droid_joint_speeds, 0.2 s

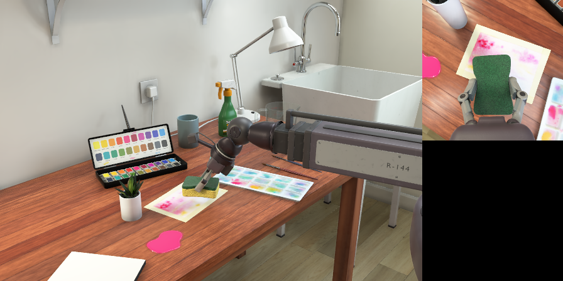R joints 12 21 23 13 -58 156, 672 -94 66, 56 7 -82, 14 -99 0, 52. Torso joints 477. Camera 296 933 613, 30 -89 -36, -95 -31 -2

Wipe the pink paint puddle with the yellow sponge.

[-0.41, 0.006, 0.006, -0.11, -0.01, 0.17, 0.27, 0.005]
